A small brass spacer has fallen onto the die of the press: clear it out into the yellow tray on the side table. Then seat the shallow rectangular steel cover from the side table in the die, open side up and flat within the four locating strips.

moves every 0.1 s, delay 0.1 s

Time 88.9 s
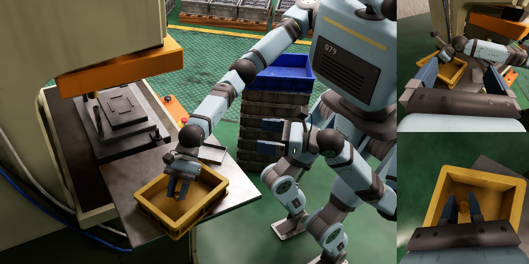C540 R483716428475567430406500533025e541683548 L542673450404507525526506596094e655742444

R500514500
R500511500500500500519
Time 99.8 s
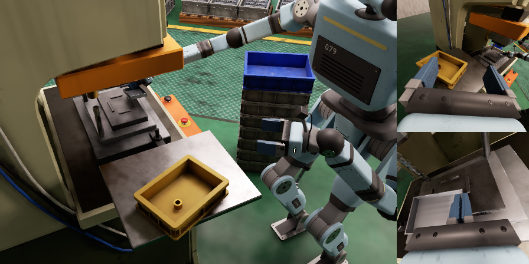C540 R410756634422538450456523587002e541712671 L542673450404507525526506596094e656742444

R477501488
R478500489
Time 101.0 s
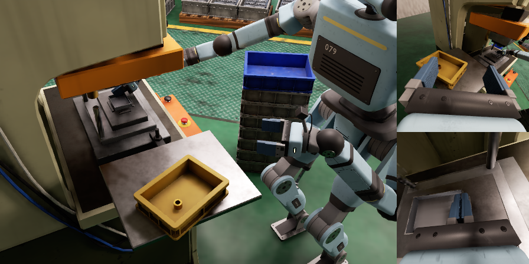C540 R397759626421545458456506590002e529709653 L542673450404507525526506596094e656742444

R501501499504500501500
R501502499503500501500
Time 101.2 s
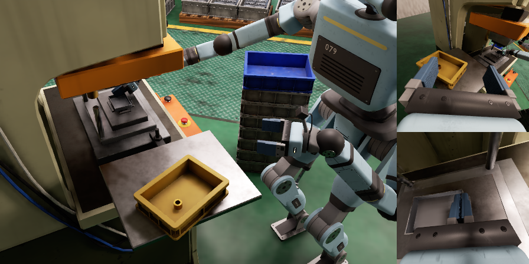C540 R397759626420545460456502590002e529708654 L542672450404507525526506596094e656742444

R500502499503500502500
R500502499503500501500
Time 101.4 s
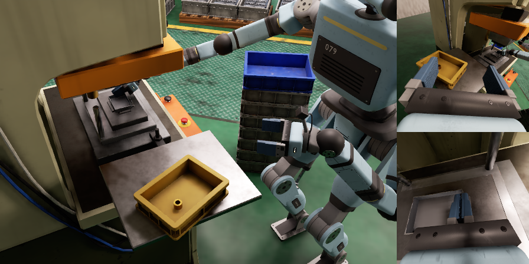C540 R397759626419545461456499590002e529709654 L542672450404507525526506596094e656742444

R500502499
hold
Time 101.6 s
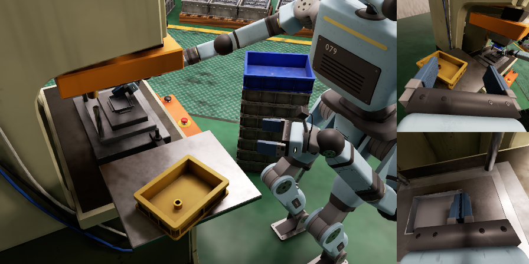C540 R397759626419545463457496590002e529708655 L542672450404507525526506596094e656742444

hold
R500502499500500500520
hold
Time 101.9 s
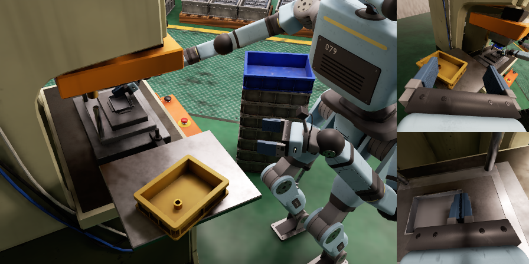C540 R397759626419545463457496590002e529708655 L542672450404507525526506596094e656742444

hold
hold
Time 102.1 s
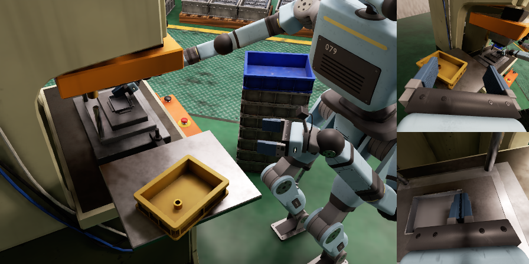C540 R397759625419545463457496590020e529708655 L543672450403507525526506596094e656742444

hold
hold
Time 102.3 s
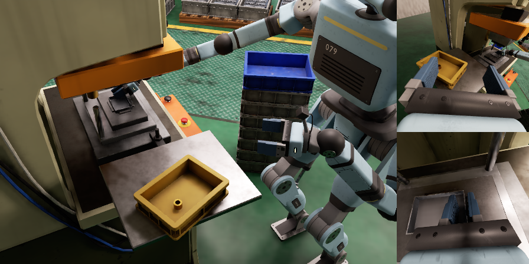C540 R397759625419545463457496590022e529708655 L542672450403507525526506596094e656742444

R499501501499500501500
R500500501498500503500
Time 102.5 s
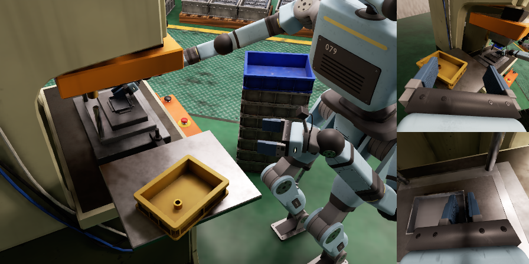C540 R397759625419545463457496590022e529709655 L542672450403507525526506596094e656742444

R500498500497499505500
R501495500495499507500
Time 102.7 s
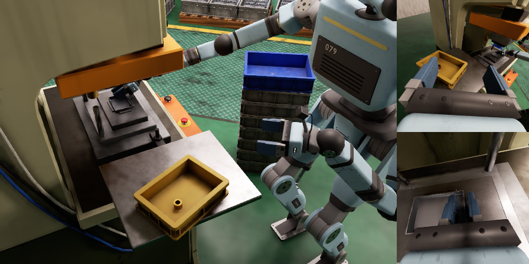C540 R397759626418542462457497590022e530711654 L542673450404507525526506596094e656742444

R501494500494500509500
R501494501494500510500
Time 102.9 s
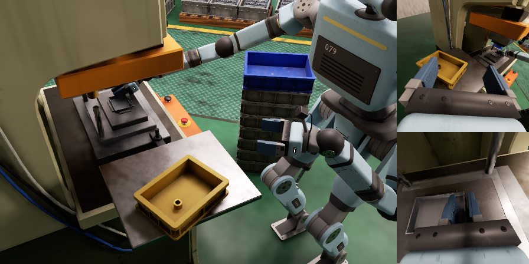C540 R397758626416536460456498590022e532715653 L542672450404507525526506596094e656742444

R502494500494500509500
R502493501495500509500
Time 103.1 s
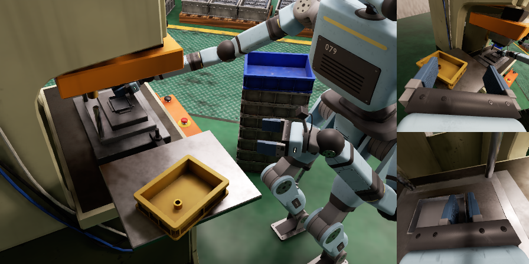C540 R397757626414527458456499590022e534718650 L542672450404507525526506596094e656742444

R510493506496500507500
R524492512498500502500
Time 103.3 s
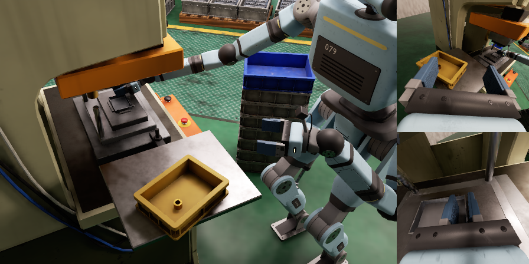C540 R398755626412520457456499590022e537722650 L542673450404507525526506596094e656742444

R535491519501501497500
R541491520503500494500
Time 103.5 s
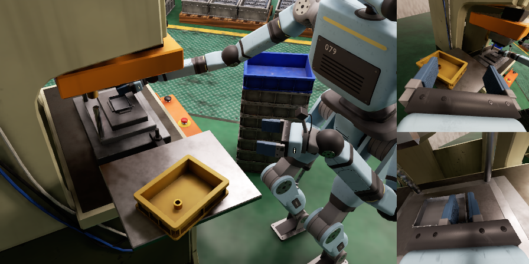C540 R405753630412520458457500590022e545722664 L542673449404507525526506596094e656742444

R545492521504499492535
R547494522504498492500
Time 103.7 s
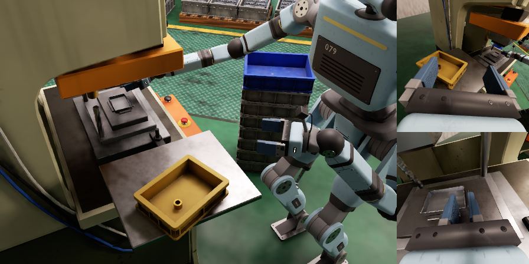C540 R414751634413526458457500590022e550713681 L542672450404507525526506596094e656742444

R546496525503496493540
R542497527501492495540
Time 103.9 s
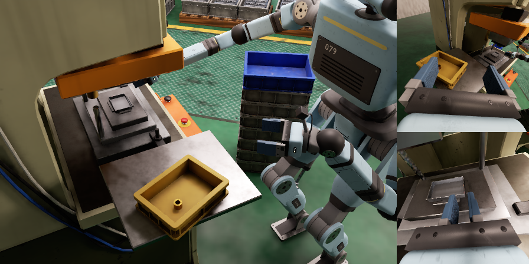C540 R424750639415532458455499589041e555703693 L542673450404507525526506596094e656742444

R535497527500490498540
R527500526500489500524
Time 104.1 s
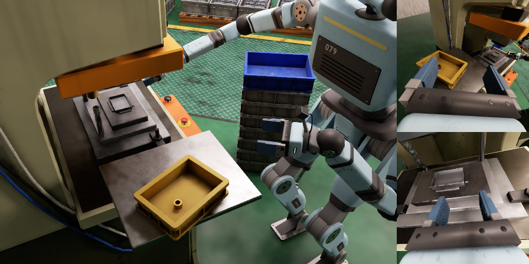C540 R433749645419535453450500586081e563705698 L542672450404507525526506596094e656742444

R518500522499490502500
R512501515499493502500
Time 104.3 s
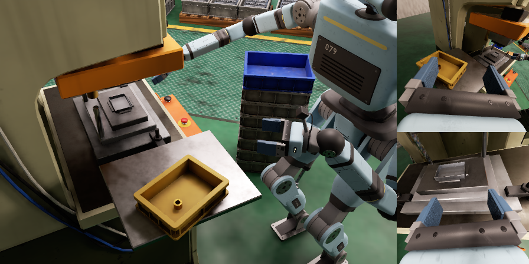C540 R438749651423534446443500582094e569709699 L542672450404507525526506596094e656742444

R507501509499496501500
R503500504
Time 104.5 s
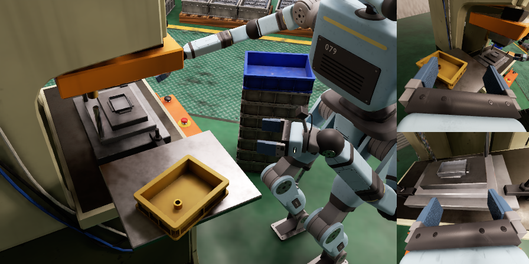C540 R441749654425533443439500579094e571711699 L542672450404507525526506596094e656742444

hold
hold
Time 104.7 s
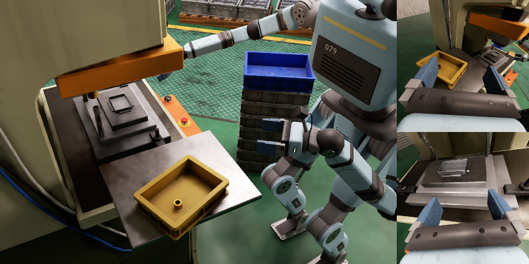C540 R441749654425532442439500579094e572711699 L542672450404507525526506596094e656742444

hold
hold
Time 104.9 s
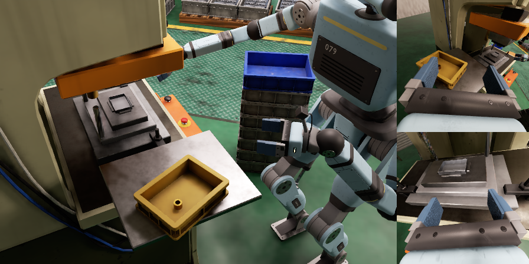C540 R441749654425532442439500579094e572711699 L542672450404507525526506596094e656742444

hold
hold
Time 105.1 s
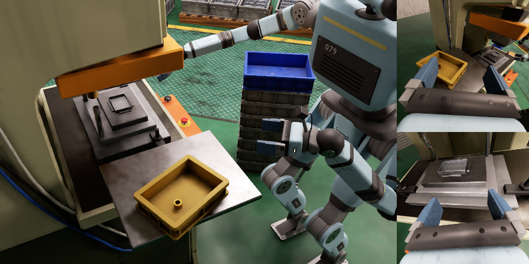C540 R441749654425532442439500579094e572711699 L542672450404507525526506596094e656742444

hold
hold
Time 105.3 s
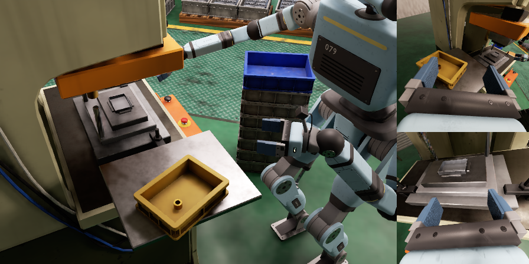C540 R441749654425532442439500579094e572711699 L542672450404507525526506596094e656742444

hold
hold
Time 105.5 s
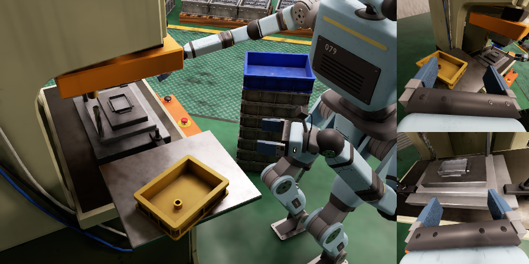C540 R441749654425532442439500579094e572711699 L542672450404507525526506596094e656742444

done
